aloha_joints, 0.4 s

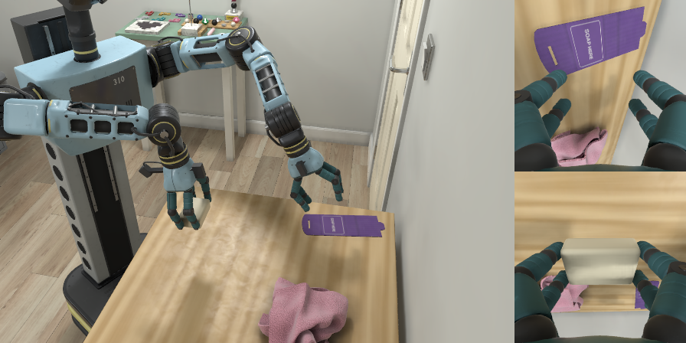R joints 122 24 -117 88 116 -69 -66, 535 -72 148, 16 11 -98, -51 86 2, 70, tips 19 -43 131, 19 44 131, -19 44 132, -19 -43 131. L joints 110 23 -123 67 -90 59 77, 689 204 103, 49 14 -86, 73 48 49, 69, tips 19 43 131, 19 -43 131, -19 -43 131, -19 43 132. Torso joints 592. Base. Camera 1162 -547 815, -55 60 -59, 74 68 0
[1.923, 0.409, -2.144, 1.173, -1.577, 1.028, 1.347, 0.62, 0.019, 0.043, 0.131, 0.019, -0.043, 0.131, -0.019, -0.043, 0.131, -0.019, 0.043, 0.132, 2.126, 0.424, -2.046, 1.531, 2.023, -1.207, -1.145, 0.63, 0.019, -0.043, 0.131, 0.019, 0.044, 0.131, -0.019, 0.044, 0.132, -0.019, -0.043, 0.131, 0.592, 0.000, 0.000, 0.000]

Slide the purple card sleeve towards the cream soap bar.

[1.862, 0.308, -2.133, 0.999, -1.537, 1.083, 1.375, 0.62, 0.019, 0.043, 0.131, 0.019, -0.043, 0.131, -0.019, -0.043, 0.131, -0.019, 0.043, 0.132, 2.127, 0.425, -2.045, 1.533, 2.024, -1.207, -1.145, 0.50, 0.019, -0.031, 0.130, 0.019, 0.024, 0.130, -0.019, 0.024, 0.130, -0.019, -0.025, 0.130, 0.592, 0.000, 0.000, 0.000]
